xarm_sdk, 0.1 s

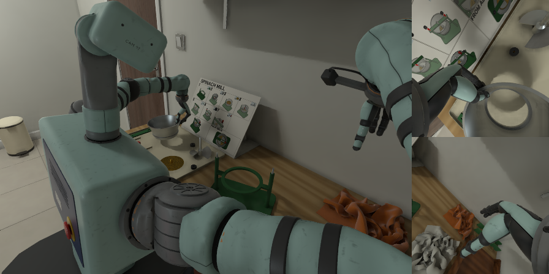R 442 -345 397, 0 0 -100, 100 0 0, 81, tips 13 -10 103, 18 89 104, 3 89 105. L 545 473 91, -61 11 -79, -77 14 62, 1, tips 12 -30 104, 18 -43 106, 3 -45 105. Base. Camera -69 -441 629, 57 65 -50, 75 -66 0
right.set_servo_cartesian([441.7, -344.6, 397.1, -179.9, 0.1, 90.0])
right.set_gripper_position(850)
right.move_thumb(12.6, -10.3, 103.3)
right.move_index(17.8, 89.0, 104.3)
right.move_middle(3.4, 89.5, 105.3)
left.set_servo_cartesian([545.2, 473.5, 90.6, 142.0, 0.0, -100.5])
left.set_gripper_position(12)
left.move_thumb(12.4, -29.9, 104.4)
left.move_index(17.6, -42.5, 105.5)
left.move_middle(3.3, -44.8, 105.3)
base.move(0.0, 0.0, 0.0)

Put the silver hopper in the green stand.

right.set_servo_cartesian([441.5, -345.1, 397.1, -179.9, 0.0, 90.0])
left.set_servo_cartesian([551.9, 437.7, 115.8, 141.5, 0.2, -100.5])
left.set_gripper_position(0)
left.move_thumb(13.9, -40.6, 100.8)
left.move_index(16.8, -38.4, 102.8)
left.move_middle(3.5, -42.2, 104.3)
base.move(0.0, -0.1, 0.0)
